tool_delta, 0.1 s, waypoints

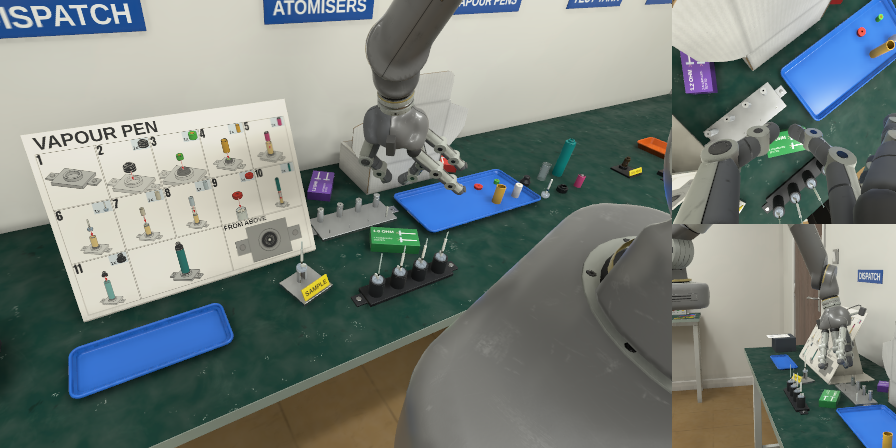R 142 413 700, 17 94 30, 97 -9 -24, 11, tips 0 -18 175, 30 125 157, 0 16 178, -30 125 157. Camera 1354, 3 61 79, 100 -6 0

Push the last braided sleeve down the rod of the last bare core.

R512485576501466498501t500500500i500500500m500501500r500499501
